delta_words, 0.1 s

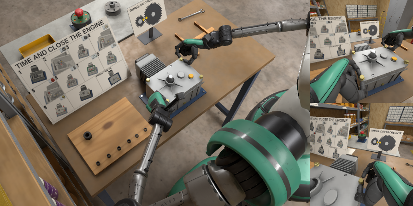R 121 926 754, -42 82 -38, -66 1 75, 12, tips 17 28 106, 18 66 107, 6 44 74, -10 40 66, -22 39 59. L 57 925 538, 46 82 35, 61 0 -79, 10, tips 17 -29 106, 18 -65 108, 7 -44 74, -10 -40 66, -21 -39 59. Base. Camera 1926, 0 87 50, 100 0 0

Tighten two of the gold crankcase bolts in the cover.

R left 1 near 1 open 1t500500500i500499500m500500501r500500500l500500500 L left 1 down 3 near 1 tipaway 0 open 1t500500500i499499501m500500500r500500499l500500500 B500500500
